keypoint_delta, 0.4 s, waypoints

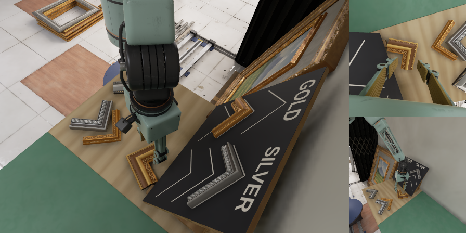R -19 621 280, -1 100 0, -51 0 86, 74. Base. Camera 687, 7 85 53, 100 -8 0

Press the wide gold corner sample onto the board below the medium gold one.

R498537499502499500499499498 B500499500
